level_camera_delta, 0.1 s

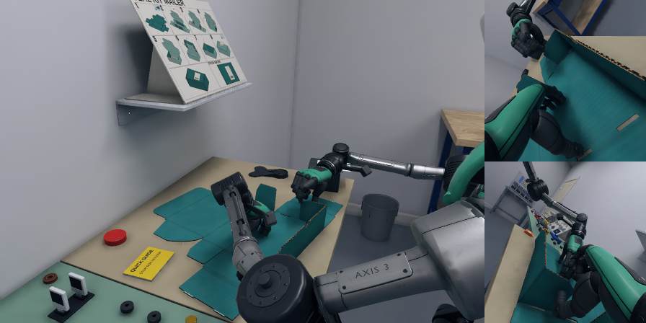R 173 459 823, -42 81 -42, -56 -59 -58, 29, tips 16 16 107, 16 77 108, 7 44 74, -10 40 66, -22 39 60. L 32 505 737, -13 98 15, -67 2 -74, 85, tips 16 5 124, 19 -95 125, 4 -94 125, -12 -90 122, -28 -91 109. Base. Camera 521, 0 37 93, 100 -1 0

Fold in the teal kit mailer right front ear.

R489502469500501500499t499501500i500500500m500500500r500500500l500500500 L501513500497500502485t500496501i501499501m500500500r500500500l500500501 B500500500
